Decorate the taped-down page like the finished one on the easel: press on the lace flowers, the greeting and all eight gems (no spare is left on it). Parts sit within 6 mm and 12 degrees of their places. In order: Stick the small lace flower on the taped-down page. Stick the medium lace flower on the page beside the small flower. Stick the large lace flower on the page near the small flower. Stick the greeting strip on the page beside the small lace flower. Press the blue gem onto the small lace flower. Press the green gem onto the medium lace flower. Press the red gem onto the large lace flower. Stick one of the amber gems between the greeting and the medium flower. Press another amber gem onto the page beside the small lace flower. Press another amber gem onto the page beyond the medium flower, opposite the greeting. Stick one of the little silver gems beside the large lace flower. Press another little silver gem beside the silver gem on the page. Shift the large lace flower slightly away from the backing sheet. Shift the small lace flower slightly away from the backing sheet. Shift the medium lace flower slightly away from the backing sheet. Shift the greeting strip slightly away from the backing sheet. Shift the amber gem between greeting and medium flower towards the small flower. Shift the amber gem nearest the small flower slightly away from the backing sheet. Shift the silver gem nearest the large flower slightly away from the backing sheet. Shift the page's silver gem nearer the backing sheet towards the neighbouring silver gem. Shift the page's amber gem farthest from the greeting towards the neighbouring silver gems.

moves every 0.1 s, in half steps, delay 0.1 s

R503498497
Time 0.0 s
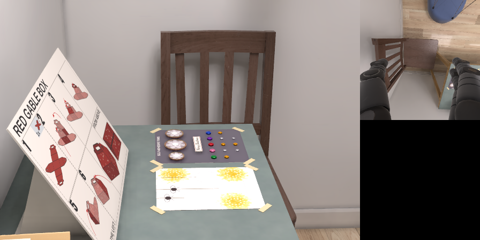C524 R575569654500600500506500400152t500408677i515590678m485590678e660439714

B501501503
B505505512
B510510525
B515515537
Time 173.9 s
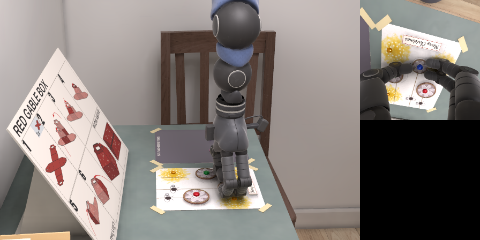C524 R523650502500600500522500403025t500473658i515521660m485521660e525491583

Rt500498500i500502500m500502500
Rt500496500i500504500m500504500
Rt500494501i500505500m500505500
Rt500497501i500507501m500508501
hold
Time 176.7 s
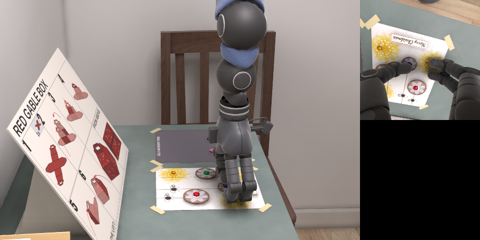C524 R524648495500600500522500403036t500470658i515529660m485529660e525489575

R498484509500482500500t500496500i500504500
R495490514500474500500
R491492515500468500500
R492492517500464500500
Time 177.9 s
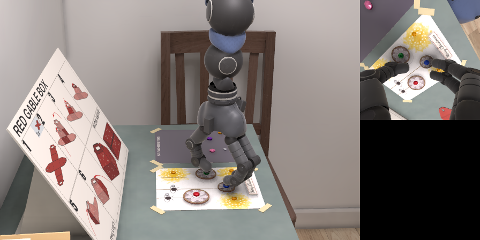C524 R519645505500600500577500436046t500465659i515534660m485534660e529484585

R492498517500464500500
R491498519500464500500
R491498519500466500500
R493500519501466502500
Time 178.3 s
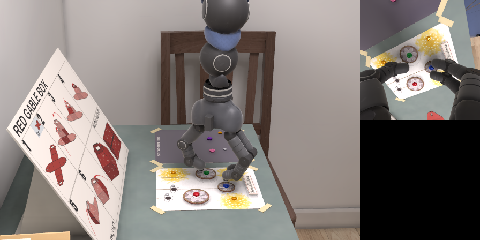C524 R517645508500600500591499459046t500465659i515534660m485534660e530483588

R494500516501464502500
R492500517500464500500
R493500519500466500500
R494500516500468500500
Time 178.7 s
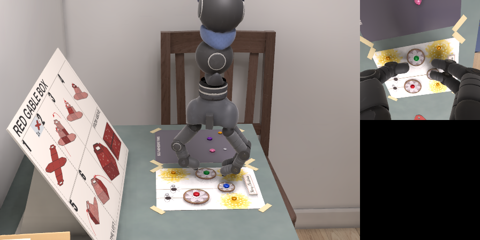C524 R514645512500600500599500484046t500465659i515534660m485534660e531483590

R495502514500470500500
R497502511500478500500
R498502507501486502500
hold
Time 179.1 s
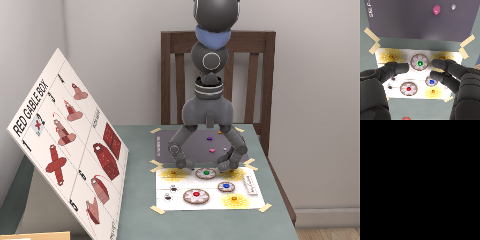C524 R513646515501600500600499505046t500465659i515534660m485534660e531482591

R502498501
R502496501500500500500
hold
R502498499
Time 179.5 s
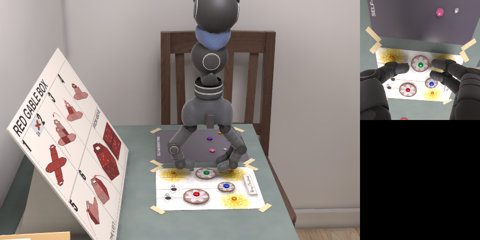C524 R512647516500600500600500508046t500465659i515534660m485534660e531482591

R504506499
R504514499
R502516501
R502512499
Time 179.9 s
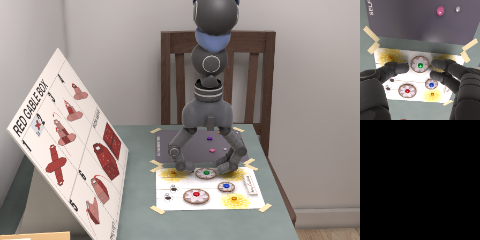C524 R513648516500600500600500508046t500465659i515534660m485534660e531483590

R502506499
hold
R504498499
Rt500503500i500496500m500496500
Rt500504500i500495500m500495500
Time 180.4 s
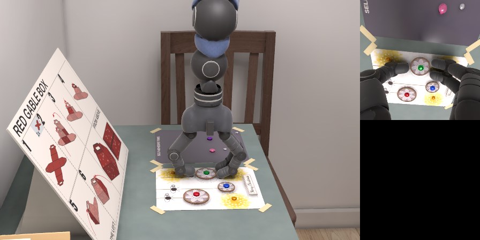C524 R513651516500600500600500508046t500465659i515534660m485534660e530484589

R502498501
Rt500503500i500495500m500495500
Rt500501500i500495500m500495500
Ri500501500
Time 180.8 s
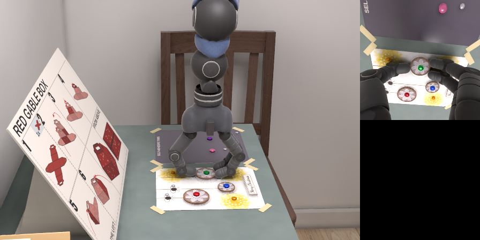C524 R513651516500600500600500508038t500468659i515529660m485528660e530484589

Rt500502499i500499500m500500499
Rt500504498i500498499m500499499
R502498499
R502496499t500504499i500497499m500498500
R504492499
R504490499
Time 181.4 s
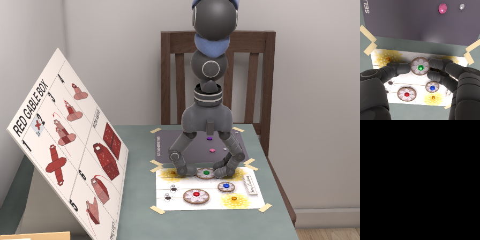C524 R513650516500600500600500508036t500469658i515528660m485527660e530484589

R502488499t500504499m500498499
R502484499
R504486499
R504494491
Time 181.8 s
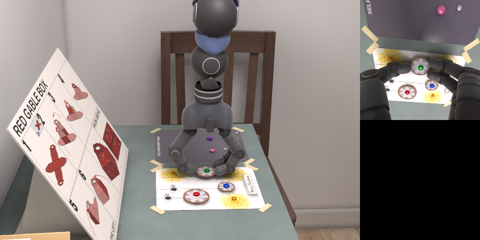C524 R513649516500600500600500508035t500469659i515527660m485527660e531483590

R506500482
R505500486
hold
hold
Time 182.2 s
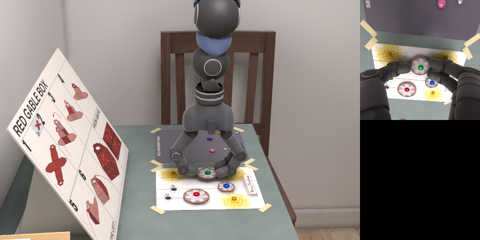C524 R513649513500600500600500508035t500469659i515527660m485527660e530483587

hold
hold
R501502498
R501508496i500497499m500497499
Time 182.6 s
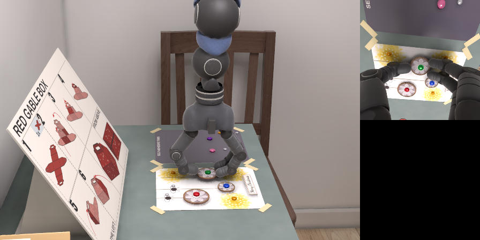C524 R513649513500600500600500508035t500469659i515528660m485527660e530483588

R501510498
R502508499
hold
R502502499t500502500i500498500
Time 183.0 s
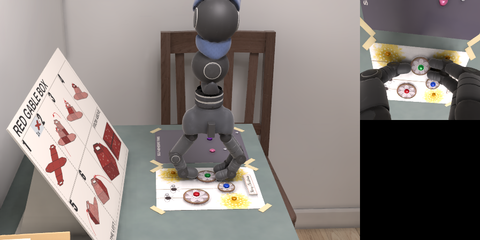C524 R513650513500600500600500508035t500469658i515528660m485527660e529484586

R502500499t500501500i500499500m500499500
Rt500499500i500501500m500501500
Rt500498500i500502500m500502500
Rt500496500i500504500m500504500
Rt500495501i500505501m500505501
Rt500497500
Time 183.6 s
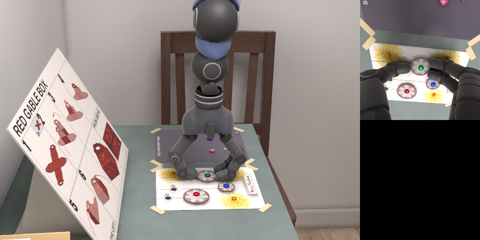C524 R513651513500600500600500508038t500468658i515529659m485529659e529484586

hold
Ri500502500m500502500
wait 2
R502492501
R502486501
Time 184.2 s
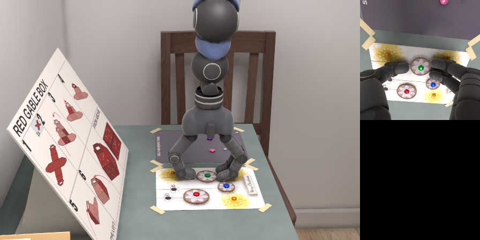C524 R513651513500600500600500508046t500465658i515533660m485533660e529484586

R504478499
R506476498t500503500i500496500m500496500
R518484499t500504500m500495500
R531492500i500495500
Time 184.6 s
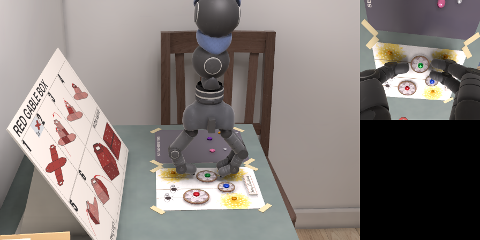C524 R513647513500600500600500508045t500465658i515533660m485533660e530482588

R533496499t500505500i500495500m500496500
R527496499t500502500i500499500m500499500
R516498500t500502500i500498500m500498500
Rt500499500m500499500
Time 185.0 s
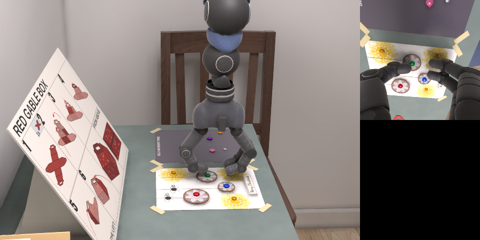C524 R519647513500600500600500508034t500470658i515527660m485527660e531482588

R502506501t500502499i500498499m500498499
R502514501t500500501i500500501m500500501
R502512499t500502500i500499500m500498500
Rt500500501i500500501m500500501
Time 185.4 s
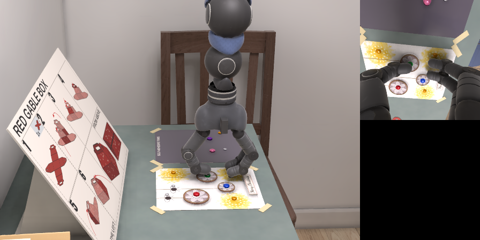C524 R519649513500600500600500508032t500471658i515526659m485526659e530483587

Rt500501500i500498499m500498499
Rt500500501i500500501m500501500
R504500501t500500502i500500501
R504490501i500501501
R512482499t500503502i500496499m500496500
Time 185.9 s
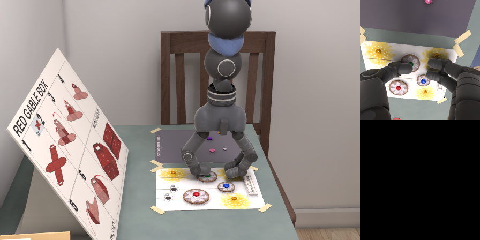C524 R519649513499600500600501508031t500473657i515526660m485526660e530483587

R545478482t500505500i500495499
R580480466t500505500
R585496463t500501499i500499500m500501500
R566512470t500502499i500498500m500499500
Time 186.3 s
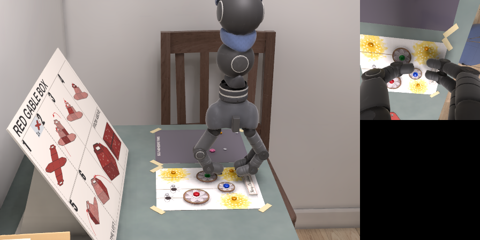C524 R528646509500600500600500508023t500476659i515522660m485522660e531480584

R537512484t500498500i500499500m500500501
R514504496499502498500t500500499i500498500m500498500
Rt500500501i500499500m500499500
Rt500503499i500498499m500498499
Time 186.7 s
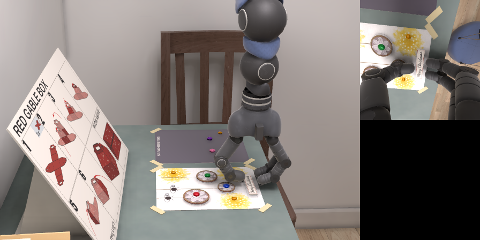C524 R536648505500600500600500508023t500476658i515521660m485522660e529481578

Rt500501500i500499500m500499500
R501502498t500500501i500501500
R501508496i500501501
R501510496t500500501
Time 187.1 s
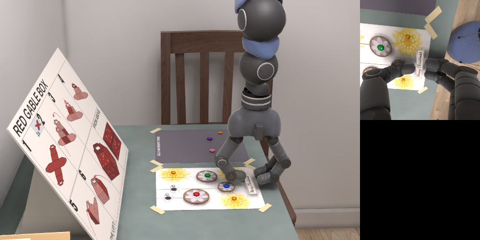C524 R537648505500600500600500508020t500478658i515520659m485521660e529481578

R501508498
hold
R504500501
hold
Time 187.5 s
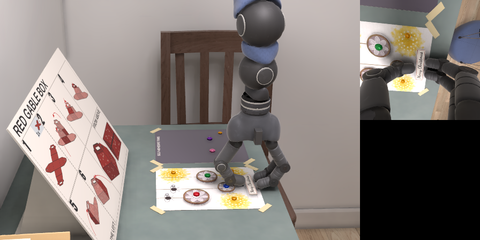C524 R536650504500600500600500508020t500478659i515521660m485521660e528482576

Rt500505500i500495500m500495500
hold
Rt500505500i500495500m500495500
Rt500503500i500495500m500495500
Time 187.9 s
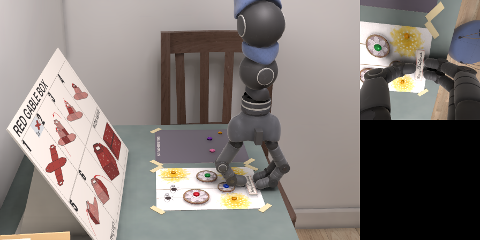C524 R537650504500600500600500508014t500481659i515518660m485518660e528482576

Rt500498500i500495500m500495500
Rt500499500i500499500m500499500
Rt500501499i500499499m500499499
Rt500503498
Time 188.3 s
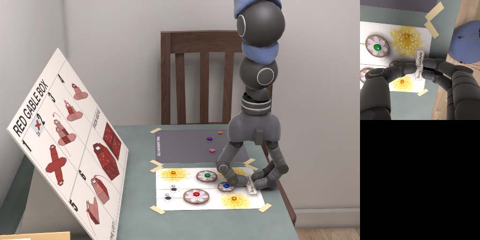C524 R537650504500600500600500508010t500482659i515514661m485514660e528482576

R500496500t500504498i500497499m500498499
R502492499m500497499
R502488499
R504484499
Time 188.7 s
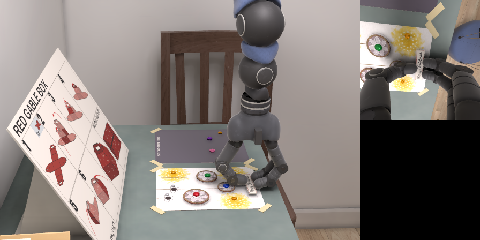C524 R536650504500600500600500508009t500483658i515515661m485515660e528482576

R504482499i500497498
R502480499
R501484498
R502496491500502500500
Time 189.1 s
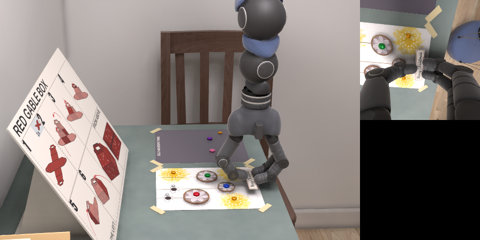C524 R536646504500600500600500508009t500483658i515514661m485515660e529480578

R503506487500504500500
R501508487
R500504492501502502500
hold
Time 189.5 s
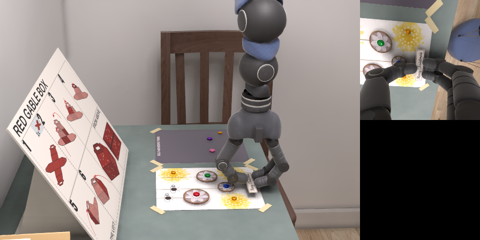C524 R536648502500600500600500506009t500483658i515514661m485515660e528481575

R504498499
hold
hold
R504504499
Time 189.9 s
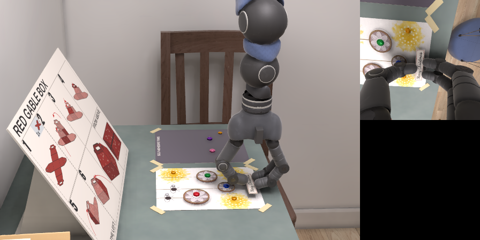C524 R536648501500600500600500505009t500483658i515514661m485515660e528481574

R504510501
R504510501
R504508499
hold
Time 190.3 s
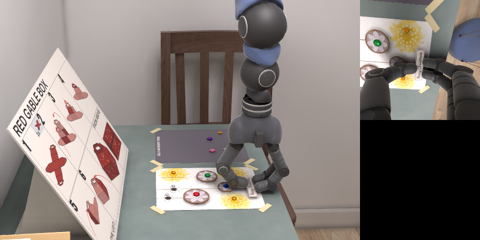C524 R537650501500600500600500505009t500483658i515514660m485515660e527482573

hold
hold
R502498499t500502500i500498499m500498499
Rt500501500i500499500m500499500
Rt500499500i500501500m500501500
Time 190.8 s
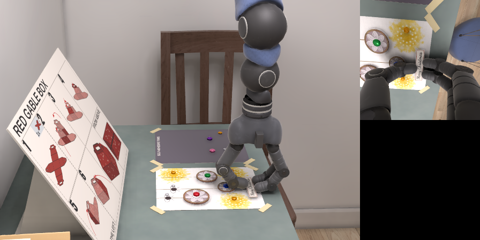C524 R537650501500600500600500505009t500482658i515514660m485514660e527482573

Rt500497500i500502500m500502500
Rt500496500i500504500m500504500
hold
Rm500502500
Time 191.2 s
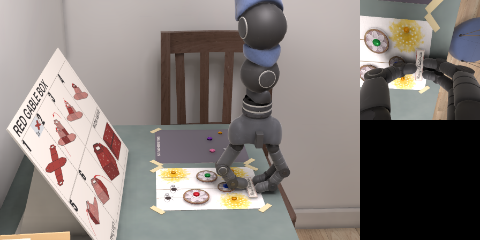C524 R537651501500600500600500505013t500481658i515517660m485517660e527482573

Rt500497500i500501500
hold
Rt500497501
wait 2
R502490499
R504484501
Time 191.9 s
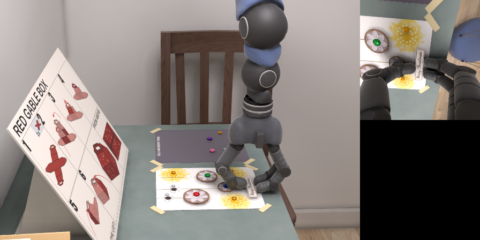C524 R537650501499600500600501505017t500479658i515518660m485518660e527482573

R517488502t500500501i500501500m500501500
R530494502t500502500
R525504502
R513512501
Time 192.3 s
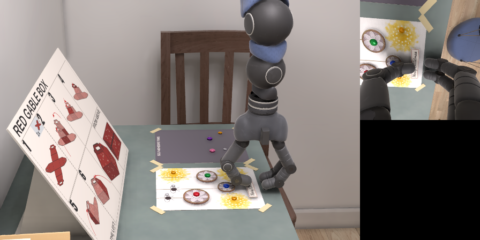C524 R540649502500600500600500505018t500478659i515519660m485519660e528481573

R504510499
hold
hold
R504492499
R502482501499502498500t500500502
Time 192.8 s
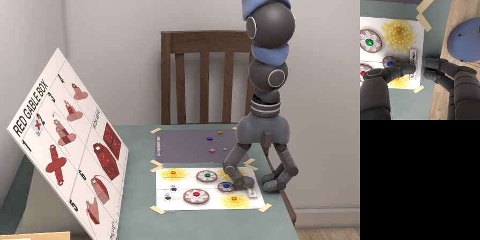C524 R541650502499600500600501505017t500480658i515519660m485519660e527482572

R499476504499510498500t500500501
R498476507500518500500
R494482510500526500500
R491490513502534499500
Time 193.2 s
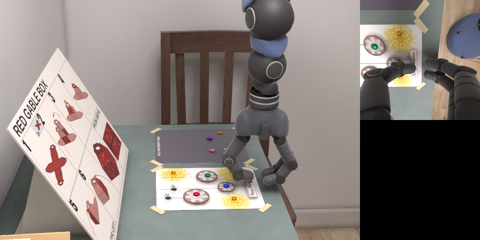C524 R540646503500600499600500496017t500479659i515519660m485519660e529480576

R490494515502538499500
R491494513501538502500
R491494513501538502500
R491494515500536500500
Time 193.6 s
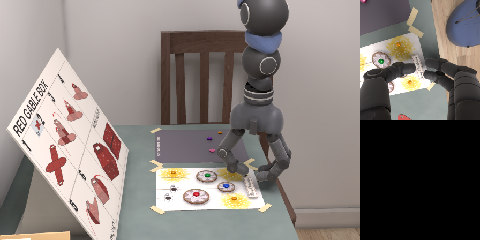C524 R537645506500600500595500468017t500479659i515519660m485519660e530481581

R490494515500536500500
R490496515500538500500
R491496513501538502500
R491496513501538502500
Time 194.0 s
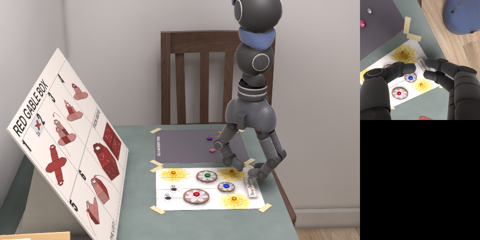C524 R535645509500600500582499443017t500479659i515519660m485519660e530482587

R491496513500538500500
R491498515502536499500
R491498515502536499500
R491498513500538500500
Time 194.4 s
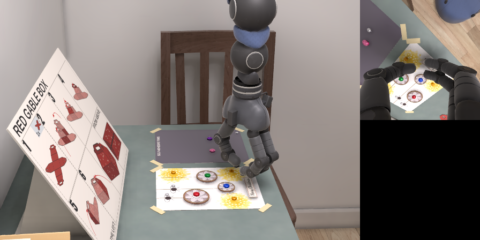C524 R532645512500600500564500423017t500479659i515519660m485519660e531484592

R491498515500538500500
R491500515501538502500
R491502515501538502500
R491504513500536500500
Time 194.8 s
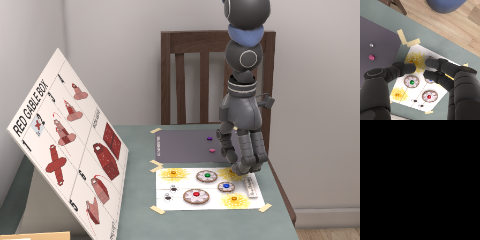C524 R530645515500600500539500408017t500479659i515519660m485519660e531486597

R489506513500536500500
R489506513500538500500
R493506512501536502500
R493506512501530502500
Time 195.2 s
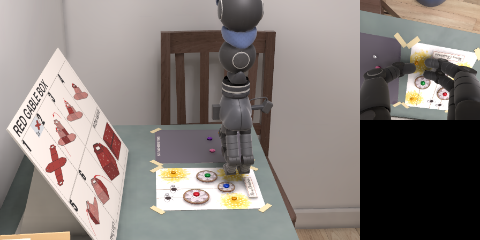C524 R527647518500600500512500401017t500479659i515519660m485519660e532490601

R496506509500522500500
R498506507500516500500
hold
hold
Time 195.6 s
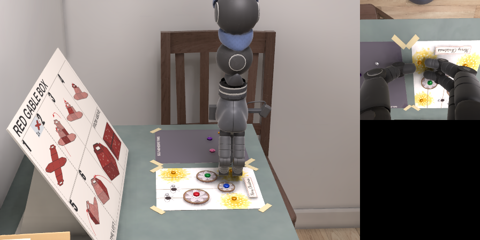C524 R526649520500600500496500400017t500479659i515519660m485519660e532492603

hold
R502502499
R500508500
R501510502
R502506499
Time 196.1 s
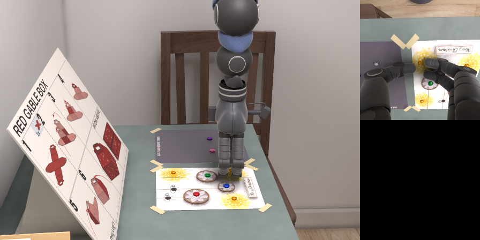C524 R526650520500600500496500400017t500479659i515519660m485519660e531493603

hold
hold
Rt500504500i500496500m500496500
Rt500505500i500495500m500495500
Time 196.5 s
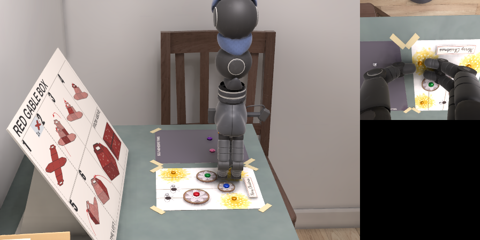C524 R526651520500600500496500400016t500480659i515519660m485519660e531493603

hold
Rt500504500i500495500m500495500
Rt500503500i500495500m500495500
Rt500503500i500495500m500495500
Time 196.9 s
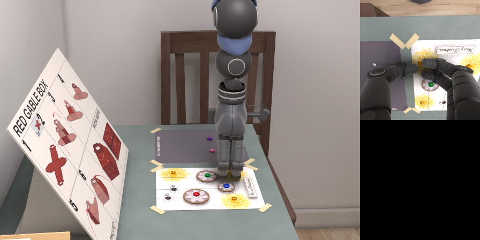C524 R526651520500600500496500400005t500485658i515513660m485513660e531493602

Rt500499500i500495500m500495500
Rt500500499i500499500m500501500
Rt500502498i500498498m500500499
Rt500505497i500497497m500499498
Rt500506497i500496498m500497498
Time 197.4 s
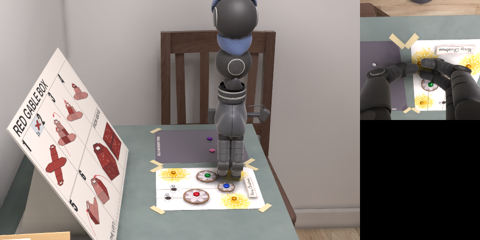C524 R526651520500600500496500400003t500485658i515511660m485510659e531493602

hold
R504496499i500495498
R504494499i500494498m500499500
Rm500499500
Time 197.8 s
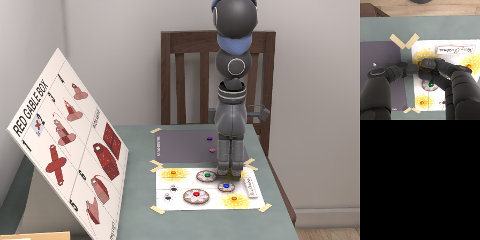C524 R526651520500600500496500400001t500486658i515512660m485507658e531493603

R502492501
R502492501i500492496m500499500
R502488499
R502486499
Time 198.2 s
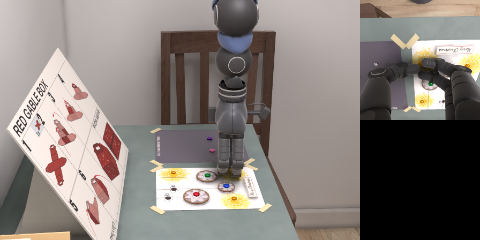C524 R526650520500600500497500400000t500487658i515513661m485506658e531493603

R502482499
R502480501
hold
R502492499
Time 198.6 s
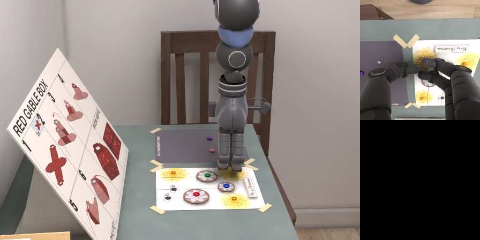C524 R526646520500600500497500400000t500487658i515513661m485506658e532491604

hold
hold
R504504491t500503499
R504508484t500502500i500493496
